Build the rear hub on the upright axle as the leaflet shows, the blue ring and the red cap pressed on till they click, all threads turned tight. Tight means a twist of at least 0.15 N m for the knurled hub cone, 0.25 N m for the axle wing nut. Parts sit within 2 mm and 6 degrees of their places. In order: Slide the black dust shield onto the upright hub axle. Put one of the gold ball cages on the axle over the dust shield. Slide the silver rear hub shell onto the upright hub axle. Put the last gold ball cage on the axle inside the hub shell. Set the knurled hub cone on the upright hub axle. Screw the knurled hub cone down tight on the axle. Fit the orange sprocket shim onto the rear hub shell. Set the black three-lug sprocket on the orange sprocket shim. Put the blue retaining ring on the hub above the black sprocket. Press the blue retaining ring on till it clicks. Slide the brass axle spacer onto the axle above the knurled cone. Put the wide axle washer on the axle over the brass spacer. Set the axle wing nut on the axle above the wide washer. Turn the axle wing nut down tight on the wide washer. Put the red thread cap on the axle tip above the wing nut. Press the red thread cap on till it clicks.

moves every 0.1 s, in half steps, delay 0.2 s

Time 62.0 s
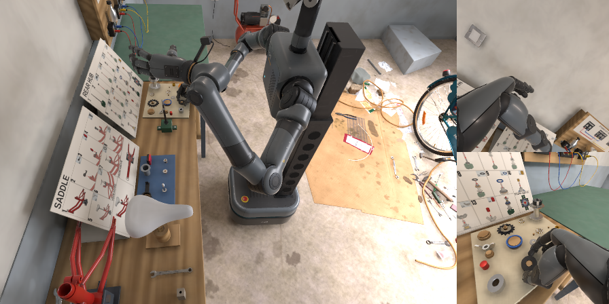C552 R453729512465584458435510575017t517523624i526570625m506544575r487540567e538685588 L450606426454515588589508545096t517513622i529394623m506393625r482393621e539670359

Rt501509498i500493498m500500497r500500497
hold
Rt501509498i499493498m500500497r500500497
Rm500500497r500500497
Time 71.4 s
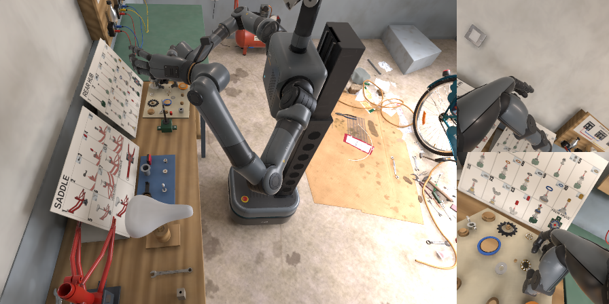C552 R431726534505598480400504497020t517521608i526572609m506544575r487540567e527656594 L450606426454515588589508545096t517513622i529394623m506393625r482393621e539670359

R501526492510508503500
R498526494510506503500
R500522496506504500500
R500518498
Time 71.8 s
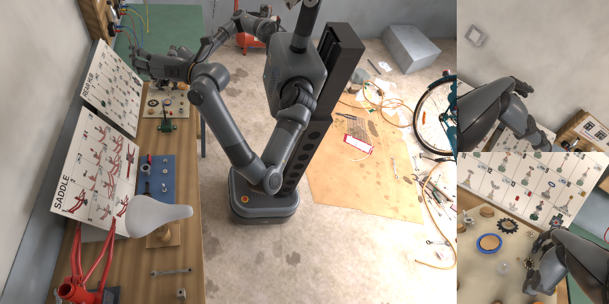C552 R431731533502599486400503502020t517521608i526572609m506544575r487540567e525661593 L450606426454515588589508545096t517513622i529394623m506393625r482393621e539670359

hold
R502506500
Rt500499500
hold
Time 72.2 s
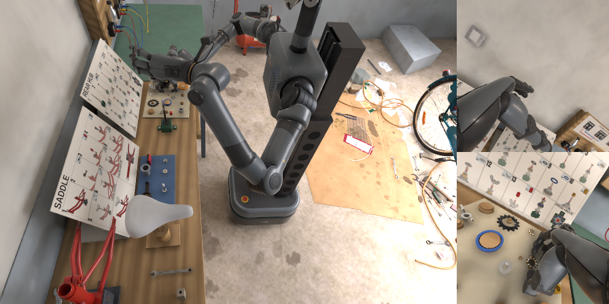C552 R431733533502599486400502503020t517521608i526571608m506544575r487540567e525662592 L450606426454515588589508545096t517513622i529394623m506393625r482393621e539670359

Rt500503500i500498501
Rt500505500i500496501
hold
Ri500495500
Rt500502500i500495500
Ri500495500
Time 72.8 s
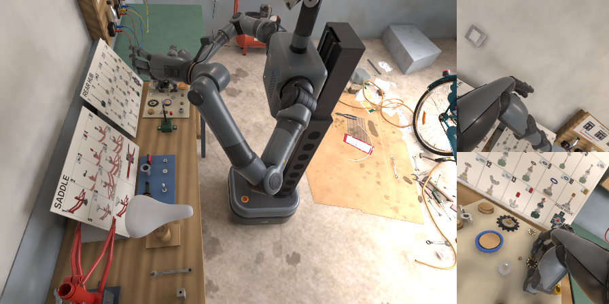C552 R430733533502599486400502503015t517525608i526569609m506544575r487540567e525662592 L450606426454515588589508545096t517513622i529394623m506393625r482393621e539670359

Rt500502500i500496500
Rt500502500i500496500
Rt500503500i500500501
Rt500500499i500499500
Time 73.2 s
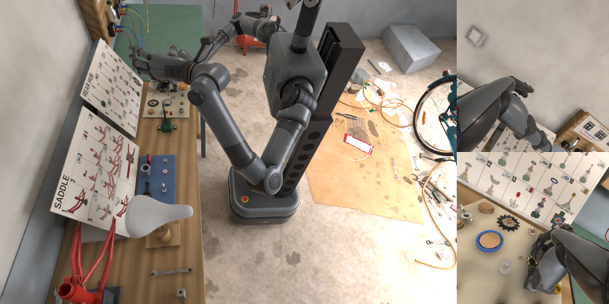C552 R431733533502599486400502503010t517527608i526564609m506544575r487540567e525662592 L450606426454515588589508545096t517513622i529394623m506393625r482393621e539670359

Rt500502499i500497499m500500497r500500497
hold
Rt501503499i500496499m500500497r500500497
Rm500500497r500500497
Rm500500497r500500497
Ri500496499m500500497r500500497
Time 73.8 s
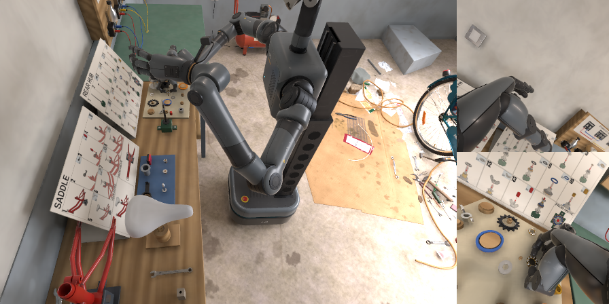C552 R431733533502599486400502503009t517528607i525563608m506544571r487540563e525662592 L450606426454515588589508545096t517513622i529394623m506393625r482393621e539670359

Rt500503500m500500497r500500497
R502502500
R502492500m500500497r500501498
R502476496
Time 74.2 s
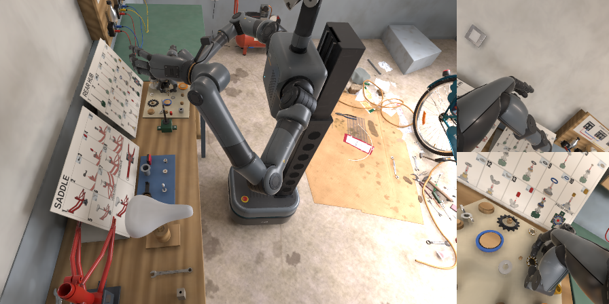C552 R431733533502599486400502502009t517528607i525563608m506544568r487540560e525662592 L450606426454515588589508545096t517513622i529394623m506393625r482393621e539670359

R501460482498500500500
R505450466496500500500e492478501
R508444448494500500500
R507440432494500500500
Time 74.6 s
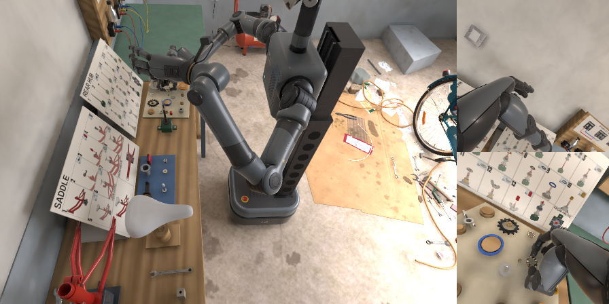C552 R431727530503599485400503503009t517528608i525563609m506544565r487541558e524659593 L450606426454515588589508545096t517513622i529394623m506393625r482393621e539670359

R508440420494500500500
R510440419492500497500
R510440417492500497500
R510440417492500499500e462496471
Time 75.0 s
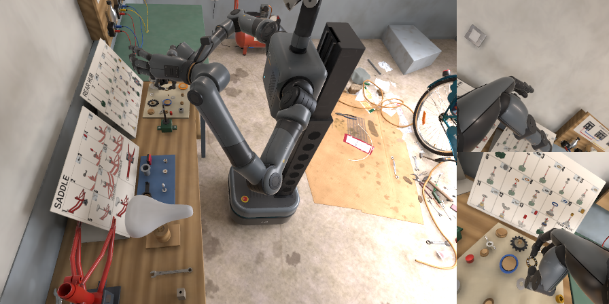C552 R433715515503598481400503502009t517528608i525563609m506544565r487541558e519658589 L450606426454515588589508545096t517513622i529394623m506393625r482393621e538670359

R511442415492500499500t501503499i500497499r500501500e460494469
R513444415494500500500t501502499i500498499m500500501
R513446415494500498500t501503499r500500501
R510448419492500497500t501504499i500496499
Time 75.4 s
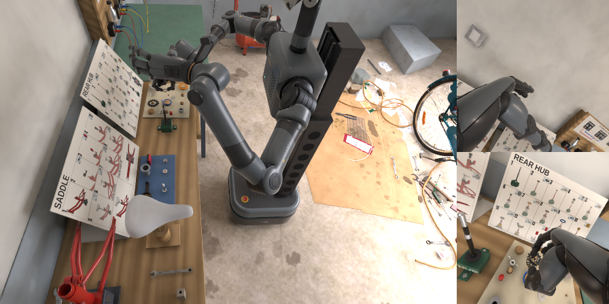C552 R436702497504597475400504502009t517528608i525563609m506544565r487542558e510658582 L450606426454515588589508545096t517513622i529394623m506393625r482393621e538670359

R508454426494498500500
R509460435494498500500m500501499r500500499
R508470448496500500500i500496498
R505478460496500500500
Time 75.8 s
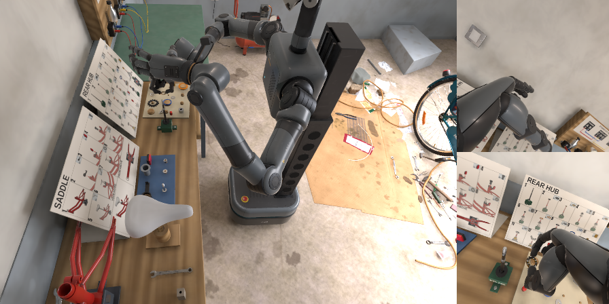C552 R438691480505596471400506501009t517528608i525562609m506544566r487542559e502658573 L450606426454515588589508545096t517513622i529394623m506393625r482393621e538670359

R502488478
R501496492
Rt501503499i500497499m500499501r500500501
Rt500503499i500498499m500499502r500500502
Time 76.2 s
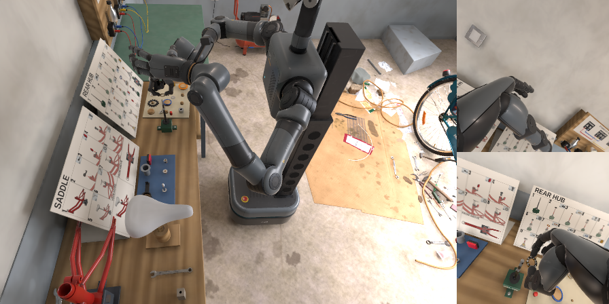C552 R439687473506595469400506501009t517528608i525562609m506545565r487542558e500658569 L450606426454515588589508545096t517513622i529394623m506393625r482393621e538670359

hold
R501502492m500500502r500500502
R499506484e491498485
R498508480e491498485
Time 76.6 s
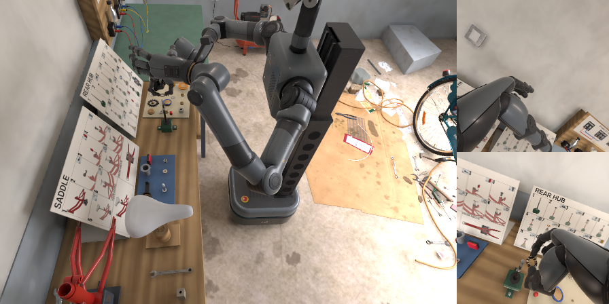C552 R439687473505595469400506501009t517528608i525563609m506544567r487542560e499658569 L450606426454515588589508545096t517513622i529394623m506393625r482393621e538670359

R497506482
R501508488
R500508498
R500514502
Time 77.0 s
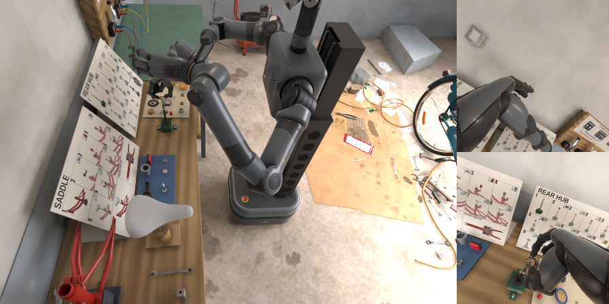C552 R439689468506595469400506501009t517528608i525563609m506544568r487542561e498658566 L450606426454515588589508545096t517513622i529394623m506393625r482393621e539670359

R500522502
R502536500
R502550500
R502564500
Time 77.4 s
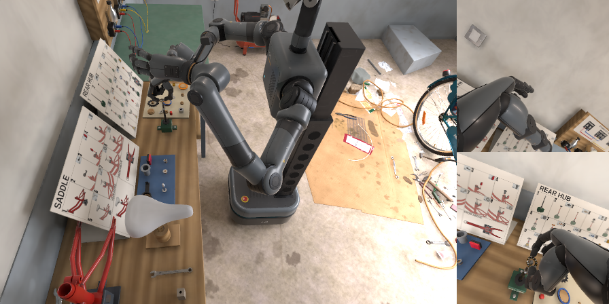C552 R439693469506595469400506501009t517528608i525563609m506544568r487542561e498661566 L450606426454515588589508545096t517513622i529394623m506393625r482393621e539670359

R500572500
R500576500e510530499
R502572500e510526499
R502564500e510526499
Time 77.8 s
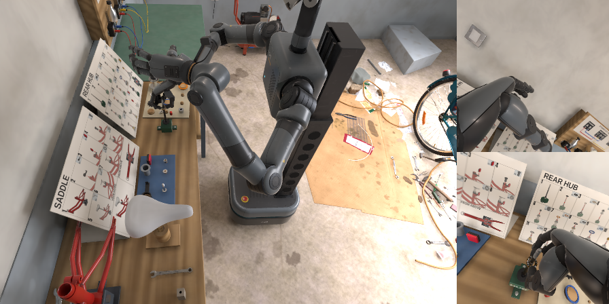C552 R439707468506595469400506501009t517528608i525563609m506544568r487542561e501667566 L450606426454515588589508545096t517513622i529394623m506393625r482393621e539670359

R502554500e508524497
R500538502
R500528500
R500514500
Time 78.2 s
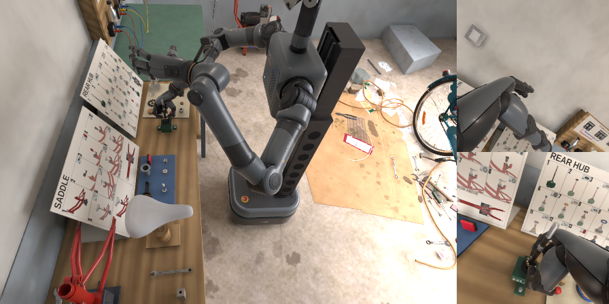C552 R439720468506595469400506501009t517528608i525563609m506544568r487542561e502672565 L450606426454515588589508545096t517513622i529394623m506393625r482393621e538670359

hold
hold
R500498500t501502499m500500501
Rt500501500i500499500m500500501
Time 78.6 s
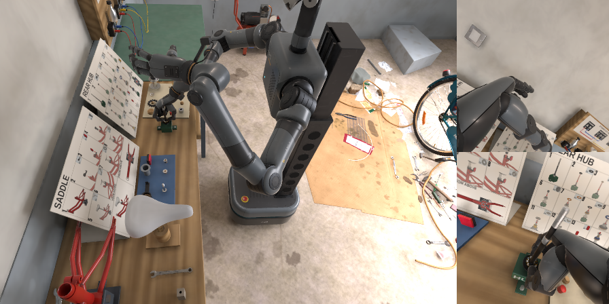C552 R439722468505595469400506501009t517528608i525563609m506544568r487542561e503673565 L450606426454515588589508545096t517513622i529394623m506393625r482393621e538670359

R500496500t500499500i500501500m500500499
R500496504t500498500m500500499
R501494518498502502500t500497500i500503500
R499492534498506502500t500494500i501507500m500500503r500499502
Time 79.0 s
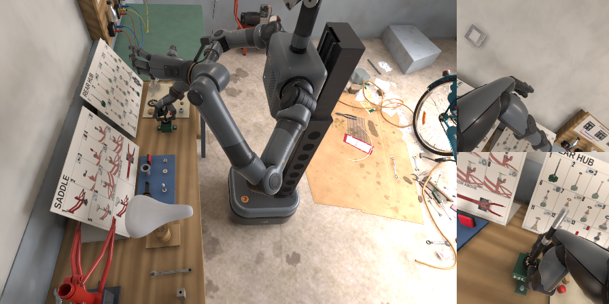C552 R439722468505595469400506501009t517528608i525563609m506544568r487542561e503673565 L450606426454515588589508545096t517513622i529394623m506393625r482393621e538670359

R494488554494512502500t500491500i501511500m500500505r500499504
R489486561492516501500t500493500m500500505r500499505
R491492541494512502500m500500504
R497496514r500500502
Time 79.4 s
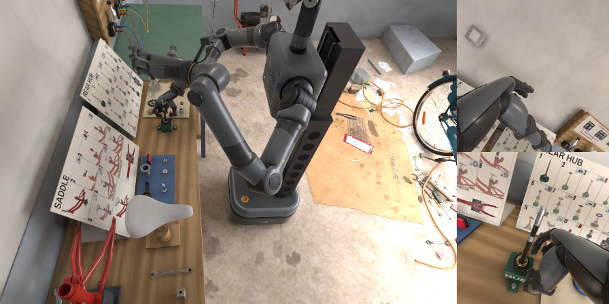C552 R438720477502594465400505508021t517520608i526572609m506544571r487541563e507672573 L450606426454515588589508545096t517513622i529394623m506393625r482393621e538670359

Rr500500501
Rm500500501
R500500498
Rt500498503i500503505
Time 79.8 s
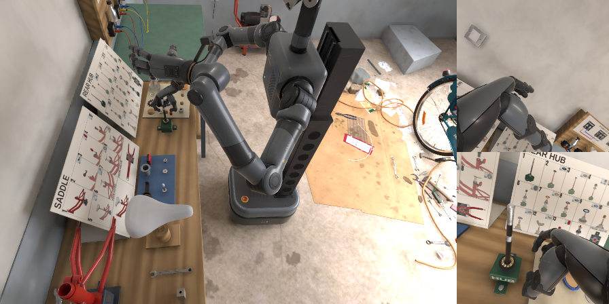C552 R437719480500593464401505511025t517518608i527575609m506544574r487540566e508672574 L450606426454515588589508545096t517513622i529394623m506393625r482393621e538670359

Rt500491511i501512513
R500500502t500479515i502523515
Rt500475510i502525508
Rt500479503
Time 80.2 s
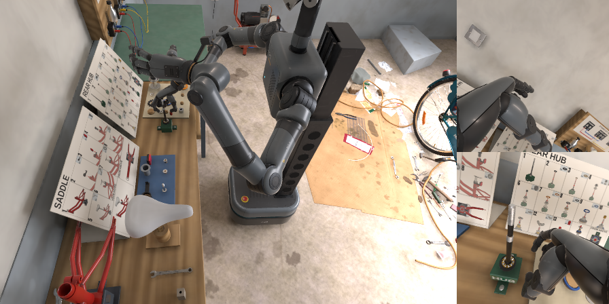C552 R437719480500593464401505511035t517513615i527584620m506544575r487540566e508672574 L450606426454515588589508545096t517513622i529394623m506393625r482393621e538670359

hold
hold
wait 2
R501496516498502500500t501503501i500497501e505490512
R501494534496506500500t500508501i499491501e514486525
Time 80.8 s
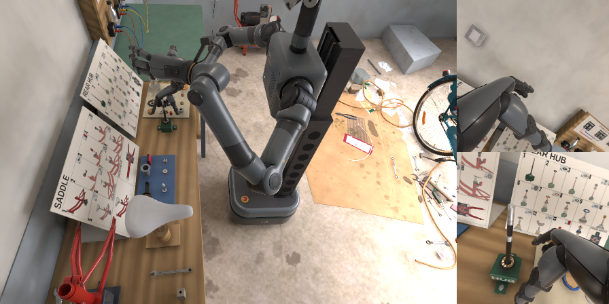C552 R437719481500593464401505511070t516488622i529605624m506544575r487540566e508672574 L450606426454515588589508545096t517513622i529394623m506393625r482393621e538670359

R496488554494512502500t500510501i499489501e525484536
R489484567492518501500t500512501i499488500
R482480581488524503500t500513500i499489500
R475478590486528503500t500513500i499489500
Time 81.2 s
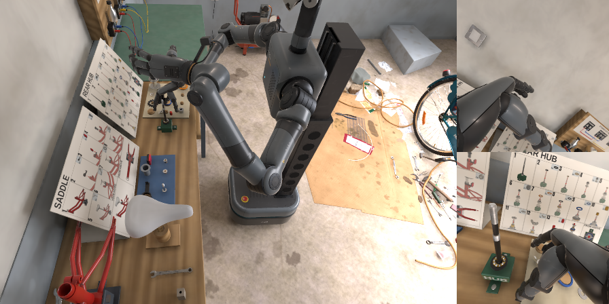C552 R436717489497592461402504517056t517497623i528594625m506544575r487540566e513669581 L450606426454515588589508545096t517513622i529394623m506393625r482393621e538670359

R472478598486528503500t500512500i499489500
R470478598486528503500t500504500i500498500e541476537
R468478600486530505500t501514499i499488499m500500498r500500498e538472533
R466478600486530505500t500502500i500496500m500500501r500500501
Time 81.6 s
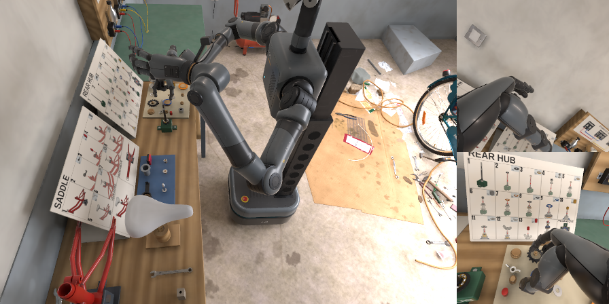C552 R430712509487587453407505536034t517511624i527581625m506544575r487540566e523665590 L450606426454515588589508545096t517513622i529394623m506393625r482393621e538670359

R465480596486530503500t500502500m500500501r500500501
R465484592486528503500m500500501
R469488584488526503500
R472492576490522503500
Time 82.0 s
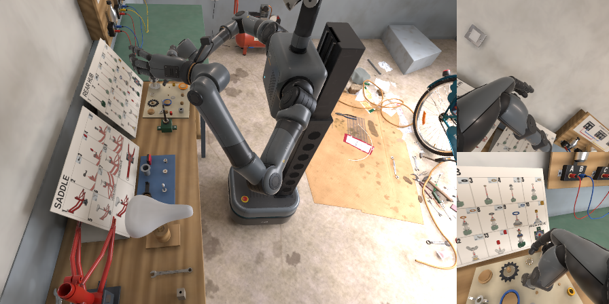C552 R422707529474581448417508555027t517516624i526576625m506544575r487540567e530660595 L450606426454515588589508545096t517513622i529394623m506393625r482393621e538670359

R475500558490518503500e508494505
R481508543494514502500
R488506521498508502500
R496502506 L500500500
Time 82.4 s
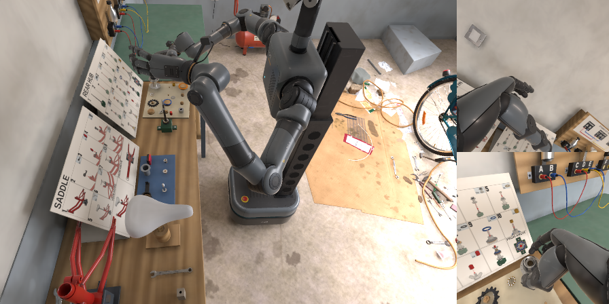C552 R416707544464576446426512566028t517516624i526576625m506544575r487540567e532659597 L450606426454515588589508545096t517513622i529394623m506393625r482393621e539670359

hold
hold
hold
hold
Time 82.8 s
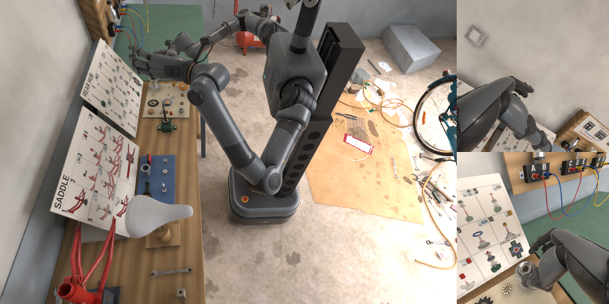C552 R415707546463576447427512567028t517516624i526576625m506544575r487540567e532660596 L450606426454515588589508545096t517513622i529394623m506393625r482393621e539670359

hold
R500500498
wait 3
R498508496
R497516492498502500500
R495524492
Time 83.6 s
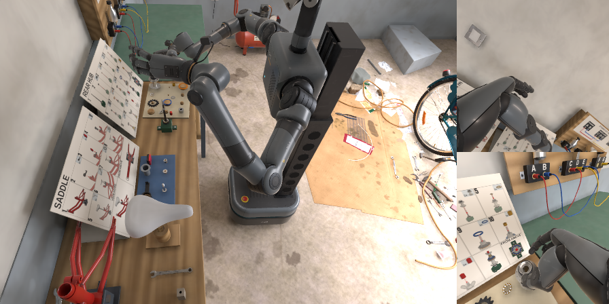C552 R415707545462576447427511567028t517516624i526576625m506544575r487540567e532660596 L450606426454515588589508545096t517513622i529394623m506393625r482393621e539670359

R495524492
R495520492
R496514494
R498508498
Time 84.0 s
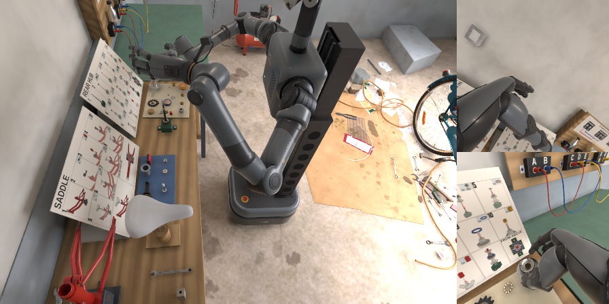C552 R414712543462575446428512568028t517516624i526576625m506544575r487540567e530664594 L450606426454515588589508545096t517513622i529394623m506393625r482393621e539670359

hold
hold
hold
Rt500505500i500494500
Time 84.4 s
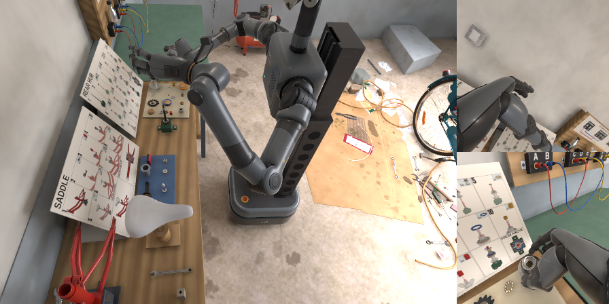C552 R414713543462575446428512568028t517516624i526576625m506544575r487540567e530665594 L450606426454515588589508545096t517513622i529394623m506393625r482393621e539670359

hold
Rt500505500i500494500
Rt500504500i500494500
Rt500504500i500494500
Rt500504500i500499500
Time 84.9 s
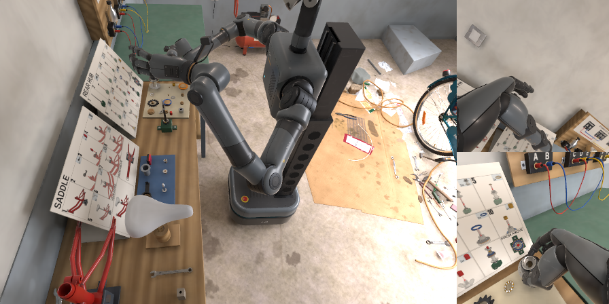C552 R414713543462575446428512568019t517521624i525569626m506544575r487540567e530665594 L450606426454515588589508545096t517513622i529394623m506393625r482393621e539670359

Rt500505499i499494498m500500499r500500499
Rt501510498i499488497m500500497r500500497
Rt501510498i499488497
Rt501506499i499493498m500500497r500500497
Rm500500497r500500497
Rm500500497r500500497
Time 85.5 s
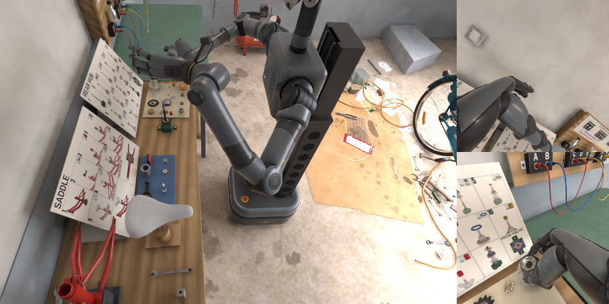C552 R414713543462575446428512568016t516523623i525566625m506544572r487540564e530665594 L450606426454515588589508545096t517513622i529394623m506393625r482393621e539670359

Rm500500497r500500497
hold
Rm500500497r500500497
R500490498
R500476498
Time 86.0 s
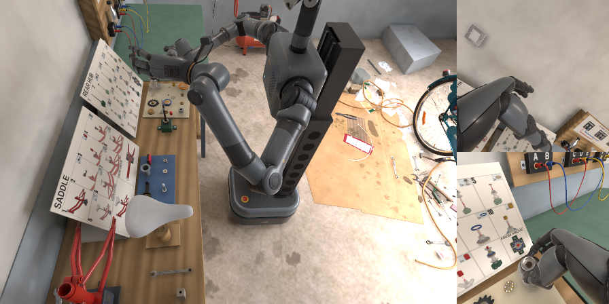C552 R414713543462575446428512568016t516522624i525567625m506544568r487540560e530665594 L450606426454515588589508545096t517513622i529394623m506393625r482393621e539670359

R505460488t502507499m500501498r500501499
R514450469500498500500t502508498i499492498m500501498
R522442448t502510498i499490498m500501498r500501499
R527438430500496500500t502511498i499489497r500501499e488482499
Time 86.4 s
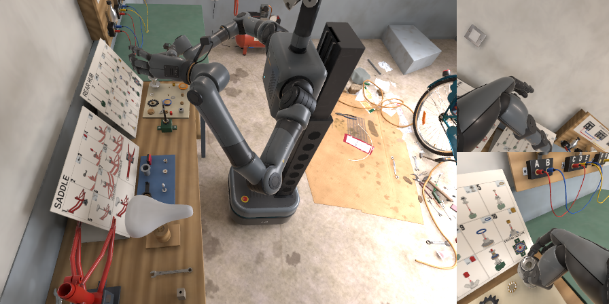C552 R415706540462575446427512568017t516523623i525567625m506545565r487541558e530662595 L450606426454515588589508545096t517513622i529394623m506393625r482393621e538670359

R532440420t502513497i499487496m500500499r500501499e482486495
R535440414500496500500t503514497i499486496e475492488
R535440412e471500484
R537440411e464504477
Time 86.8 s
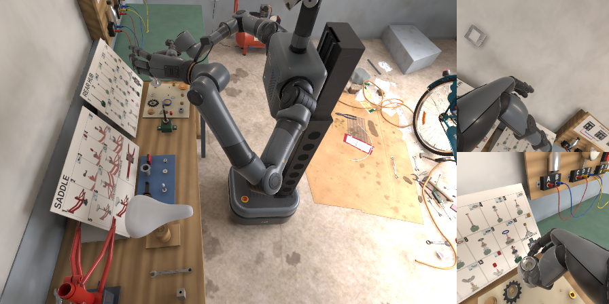C552 R422694523464575445426512566016t516523623i525566625m506545564r486542557e526660593 L450606426454515588589508545096t517513622i529394623m506393625r482393621e538670359

R537444413500496500500e460502473
R537444411e454500468
R535446410500496500500e451502462
R535448412e447498456
